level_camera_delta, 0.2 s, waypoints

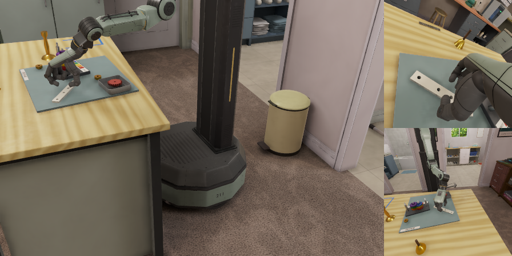R -493 644 1349, -1 100 -7, -99 0 12, 23, tips 22 27 129, 23 85 130, 8 53 90, -13 49 80. Base. Camera 1418, 1 52 85, 100 -2 0

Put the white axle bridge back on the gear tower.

R500500501500500500501i500500500m500500500r500500500 B500500500
